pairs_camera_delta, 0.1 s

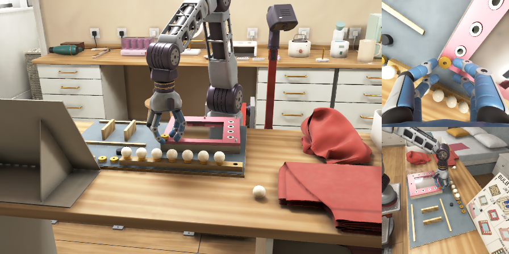R -74 29 1137, 2 92 38, 90 -18 40, 28, tips 19 -22 147, 18 22 147, -18 22 146, -18 -22 146. Base. Camera 1314, -2 -93 -37

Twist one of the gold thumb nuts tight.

position x=+4 y=-1 z=+3 rotation rx=-0.7 ry=-13.8 rz=-5.8 grip=+1 thumb thumb_x=+0 thumb_y=+0 thumb_z=+0 index index_x=+0 index_y=+0 index_z=+0 middle middle_x=+0 middle_y=+0 middle_z=+0 ring ring_x=+0 ring_y=+1 ring_z=+0 | base forward=+0 left=+0 turn_left=+0.0
